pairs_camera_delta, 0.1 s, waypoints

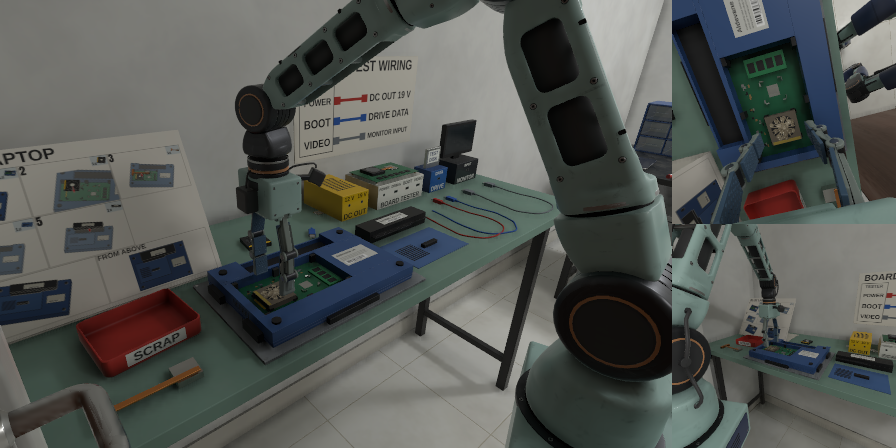R -109 85 711, -3 91 42, 65 33 -68, 72. Base. Camera 440, 3 -91 -42

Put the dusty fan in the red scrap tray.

position x=+1 y=+1 z=+2 rotation rx=+0.4 ry=+0.1 rz=+0.2 | base forward=+0 left=+0 turn_left=+0.0
